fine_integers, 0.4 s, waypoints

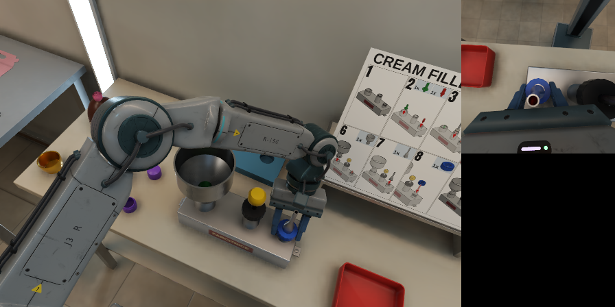R 545 -244 88, -44 -13 -89, -29 96 0, 46. Camera 219 -242 765, 53 26 -81, 51 -86 6
54466,-24439,8837,3977,-26414,919,4572

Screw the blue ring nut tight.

54557,-24196,8816,-5584,-26160,-1389,3591
